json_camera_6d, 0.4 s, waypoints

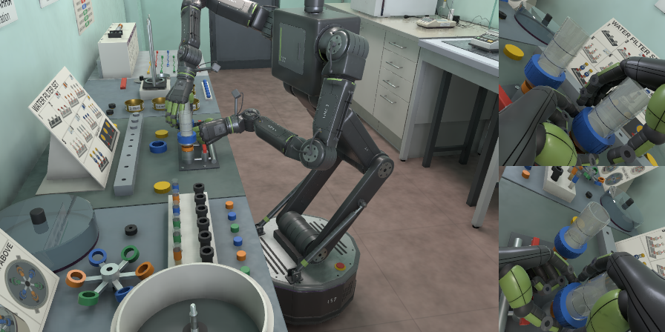R -220 -155 1399, -1 88 47, -29 45 -84, 68, tips 15 5 124, 21 88 126, 4 88 125, -12 88 122, -28 90 109. L -213 -130 1413, -88 -1 48, 44 -43 79, 28, tips 15 -19 124, 15 -79 126, 6 -45 63, -10 -43 56, -22 -42 51. Base. Camera 1409, 1 -88 -47
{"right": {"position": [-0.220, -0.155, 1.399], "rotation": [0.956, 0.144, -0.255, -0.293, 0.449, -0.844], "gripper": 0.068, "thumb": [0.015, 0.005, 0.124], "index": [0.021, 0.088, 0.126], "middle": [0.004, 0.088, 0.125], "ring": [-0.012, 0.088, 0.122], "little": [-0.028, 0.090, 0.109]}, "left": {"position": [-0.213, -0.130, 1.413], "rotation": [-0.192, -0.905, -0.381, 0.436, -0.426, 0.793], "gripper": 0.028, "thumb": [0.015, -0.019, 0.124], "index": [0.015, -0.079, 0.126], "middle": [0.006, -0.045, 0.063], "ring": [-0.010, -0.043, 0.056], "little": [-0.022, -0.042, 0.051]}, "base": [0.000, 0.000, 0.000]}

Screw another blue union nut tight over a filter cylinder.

{"right": {"position": [-0.222, -0.155, 1.397], "rotation": [0.994, 0.066, -0.093, -0.113, 0.467, -0.877], "gripper": 0.067, "thumb": [0.015, 0.006, 0.124], "index": [0.021, 0.088, 0.126], "middle": [0.004, 0.088, 0.125], "ring": [-0.012, 0.088, 0.122], "little": [-0.028, 0.091, 0.108]}, "left": {"position": [-0.213, -0.130, 1.413], "rotation": [-0.193, -0.904, -0.381, 0.437, -0.427, 0.792], "gripper": 0.013, "thumb": [0.017, -0.036, 0.121], "index": [0.017, -0.060, 0.123], "middle": [0.006, -0.045, 0.063], "ring": [-0.011, -0.043, 0.055], "little": [-0.022, -0.042, 0.051]}, "base": [0.000, 0.000, 0.000]}
